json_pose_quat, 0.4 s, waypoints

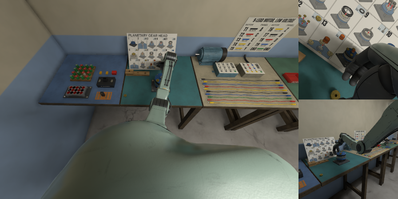R 725 -372 947, -1 0 -100, 94 -35 -1, 36, tips 19 28 149, 31 84 150, 8 84 150, -13 48 79. Base. Camera 94 -23 1652, 48 -17 -86, -33 -94 0
{"arm": {"position": [0.725, -0.372, 0.947], "rotation": [0.003, -0.822, -0.570, 0.005], "gripper": 0.036, "thumb": [0.019, 0.028, 0.149], "index": [0.031, 0.084, 0.150], "middle": [0.008, 0.084, 0.150], "ring": [-0.013, 0.048, 0.079]}, "base": [0.000, 0.000, 0.000]}

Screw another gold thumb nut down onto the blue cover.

{"arm": {"position": [0.724, -0.372, 0.921], "rotation": [-0.001, -0.822, -0.570, 0.003]}}
